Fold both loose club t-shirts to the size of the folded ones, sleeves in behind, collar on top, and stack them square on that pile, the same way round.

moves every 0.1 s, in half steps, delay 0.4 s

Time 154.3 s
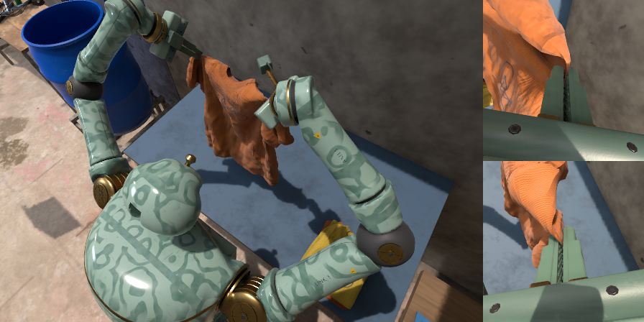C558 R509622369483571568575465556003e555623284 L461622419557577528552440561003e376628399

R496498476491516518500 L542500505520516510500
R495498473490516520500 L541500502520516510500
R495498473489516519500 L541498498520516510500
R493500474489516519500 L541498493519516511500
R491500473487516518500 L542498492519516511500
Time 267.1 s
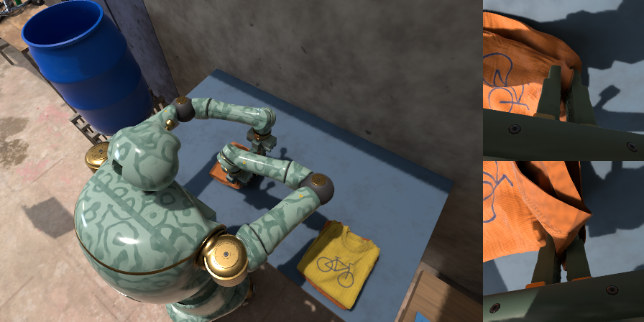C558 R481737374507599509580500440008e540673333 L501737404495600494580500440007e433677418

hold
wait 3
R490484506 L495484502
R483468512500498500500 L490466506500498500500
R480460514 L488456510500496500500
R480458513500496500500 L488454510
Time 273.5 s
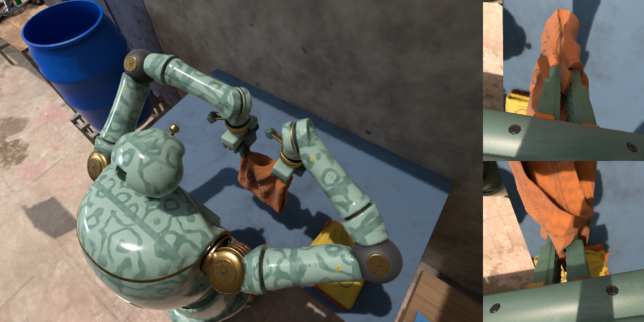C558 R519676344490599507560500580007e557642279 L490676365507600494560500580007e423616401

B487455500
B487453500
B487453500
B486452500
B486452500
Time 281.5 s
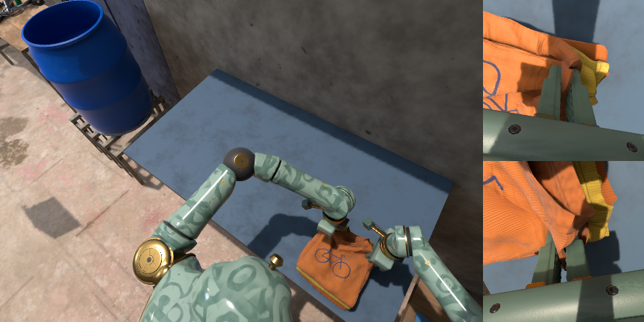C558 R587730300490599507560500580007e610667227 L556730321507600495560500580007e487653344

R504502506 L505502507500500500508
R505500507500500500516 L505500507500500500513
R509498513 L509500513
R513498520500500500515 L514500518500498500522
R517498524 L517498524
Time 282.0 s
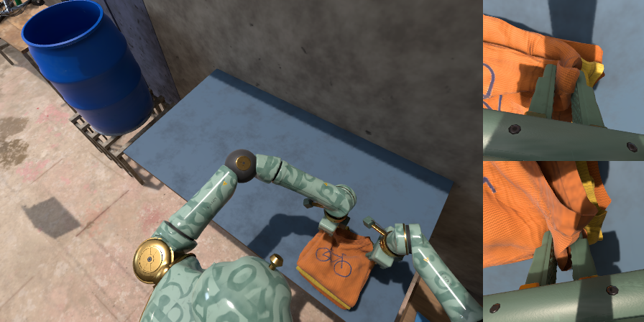C558 R588732302490599507560500580015e609668228 L558732323507600495560500580016e488655344

R521500526503500499514 L519498525500500500514
R520500528 L521498526
R520498528 L519500525
R518498527500500500500 L518500527
R518498527 L520498528
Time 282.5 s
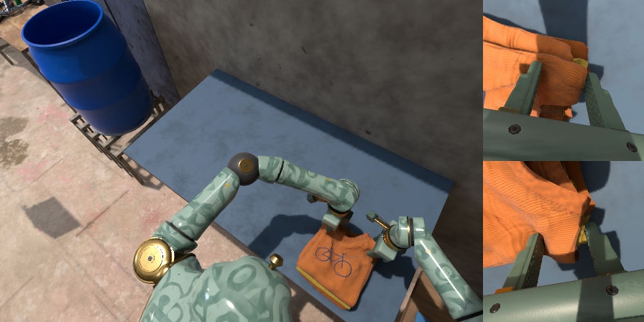C558 R592732307490599507560500580059e609668232 L562732328507600495560500580058e489657343

R520498528 L521498526
R521496526501500498504 L519496525501500498504
R517490524 L517490524
R514480520500500500506 L514482522500500500509
R511464514 L511464514
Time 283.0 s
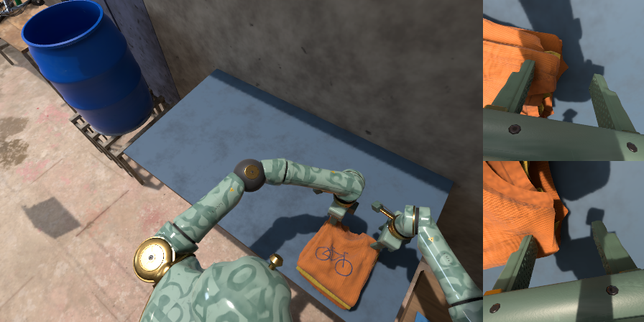C558 R598732315490599507560500580060e607668238 L568732336506600494560501580060e493662340

R505448507500500500509 L507448508500500500508e505470489
R498432499 L498432499
R494422490501500498509 L491422491503500499509
R486424482 L486424482
R484434479 L486432480500500500500
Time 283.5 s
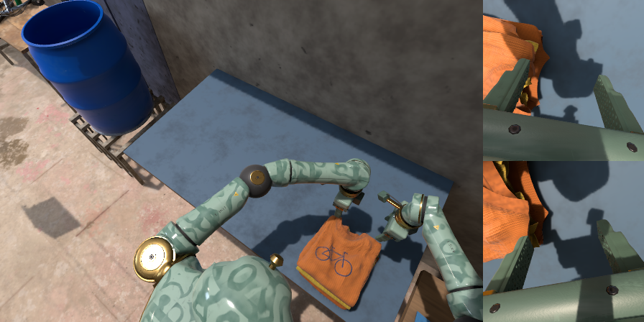C558 R602726320490599507560500580079e604666244 L572726341507600494560501580078e497663336

R489460486 L489458486
hold
hold
R498500499
hold
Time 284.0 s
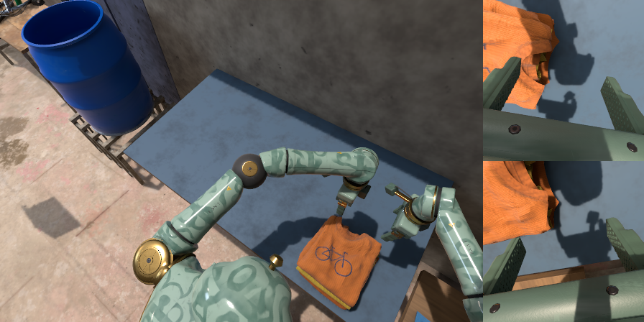C558 R599707317491599508560499580088e605656241 L569708338507600495560499580087e494651337

hold
hold
R506490487498500499503 L490494506496508498503
R511482474496500498506 L479490512495518497507
R511476463497500496500 L471486517494524495500
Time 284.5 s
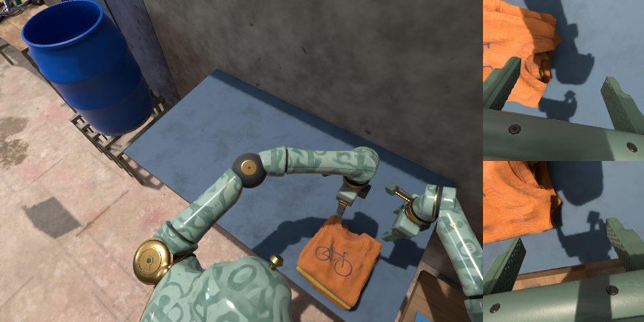C558 R599707317491599508560499580088e605655240 L569707338507600495560500580087e493650337

R512474457497500496505 L471484519492528494504
R515474456495500496500 L468484520492530494500
R516472454495502496504 L465484521492532494505
R517470452495502496500 L464484523490532493500e467502526
R517470452495500496504 L465484521489530495503
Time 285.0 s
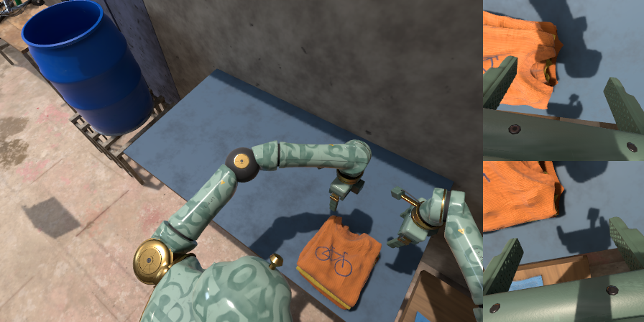C558 R601703311493600506560500580099e606653236 L565705341509599490570501571098e489650341

R516470454495500496500 L465484521491530496500
R516474459495500496503 L468484520492528494503
R513478464495500496500 L471486517492524494500
R509480469497500496500 L475490514493520496500
R504488482 L485494508496512498500
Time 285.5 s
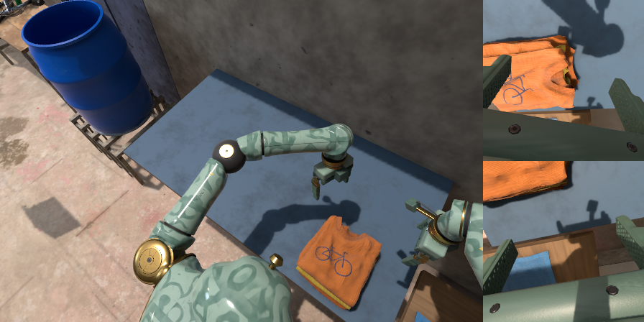C558 R606696298497600503560500580107e608648226 L556701347510597478588502547106e480651349

R504496493498500499500
R501498498
hold
hold
hold
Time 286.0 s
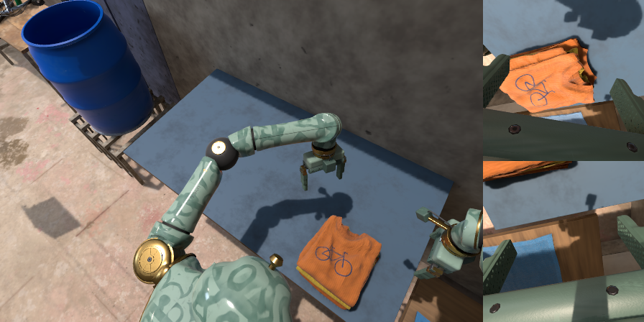C558 R608691291500600500560500580110e608645219 L550699350509595471595500531109e475653352

hold
hold
hold
hold
hold
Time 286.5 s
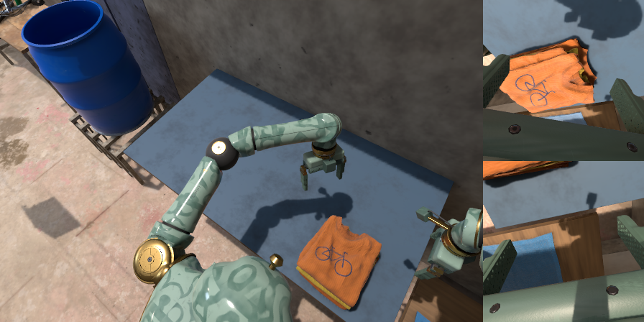C558 R609691291500600500560500580110e608645219 L550699350509595471595500531109e475653352

hold
hold
hold
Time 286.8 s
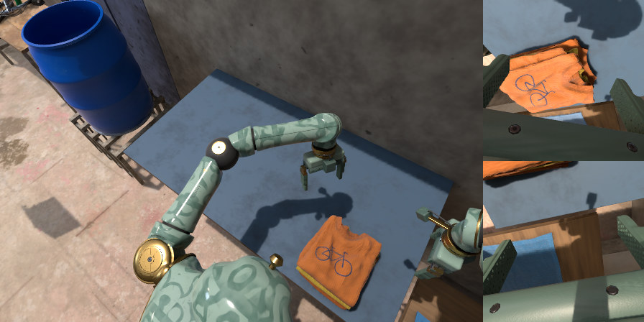C558 R609691291500600500560500580110e608645219 L550699350509595471595500531109e475653352

hold
hold
hold
hold
hold
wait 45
done
